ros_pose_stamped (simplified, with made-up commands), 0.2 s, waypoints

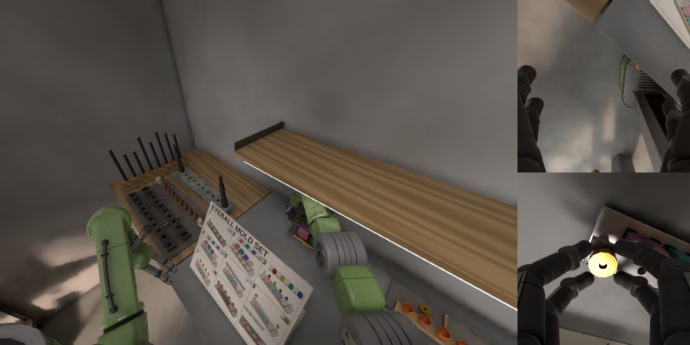R 673 -130 87, 0 0 -100, -25 -97 0, 20, tips 18 -18 146, 18 18 147, -18 19 146, -18 -19 146. L 370 380 136, 0 0 -100, 0 -100 0, 126, tips 18 74 147, 18 -74 147, -18 -74 147, -18 74 147. Base. Camera 121 7 742, 80 6 -59, 7 -100 0
right_pose: {position: {x: 0.6727, y: -0.1300, z: 0.0869}, orientation: {x: 0.992, y: -0.127, z: -0.001, w: 0.001}}
right_gripper: {position: 0.0203}
right_thumb: {thumb_x: 0.0183, thumb_y: -0.0182, thumb_z: 0.1464}
right_index: {index_x: 0.0184, index_y: 0.0181, index_z: 0.1465}
right_middle: {middle_x: -0.0184, middle_y: 0.0185, middle_z: 0.1462}
right_ring: {ring_x: -0.0184, ring_y: -0.0187, ring_z: 0.1462}
left_pose: {position: {x: 0.3696, y: 0.3800, z: 0.1363}, orientation: {x: 1.000, y: 0.000, z: 0.000, w: 0.000}}
left_gripper: {position: 0.1261}
left_thumb: {thumb_x: 0.0184, thumb_y: 0.0740, thumb_z: 0.1466}
left_index: {index_x: 0.0184, index_y: -0.0741, index_z: 0.1465}
left_middle: {middle_x: -0.0184, middle_y: -0.0741, middle_z: 0.1465}
left_ring: {ring_x: -0.0184, ring_y: 0.0741, ring_z: 0.1465}
base: {forward: 0.0000, left: 0.0000, turn_left: 0.000}

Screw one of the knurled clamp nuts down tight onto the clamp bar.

right_pose: {position: {x: 0.6727, y: -0.1300, z: 0.0863}, orientation: {x: 0.966, y: 0.257, z: -0.002, w: 0.003}}
right_gripper: {position: 0.0108}
right_thumb: {thumb_x: 0.0183, thumb_y: -0.0132, thumb_z: 0.1464}
right_index: {index_x: 0.0184, index_y: 0.0131, index_z: 0.1465}
right_middle: {middle_x: -0.0184, middle_y: 0.0145, middle_z: 0.1462}
right_ring: {ring_x: -0.0184, ring_y: -0.0147, ring_z: 0.1462}
left_pose: {position: {x: 0.3692, y: 0.3801, z: 0.1365}, orientation: {x: 1.000, y: 0.000, z: 0.000, w: 0.000}}
base: {forward: -0.0003, left: 0.0008, turn_left: 0.001}
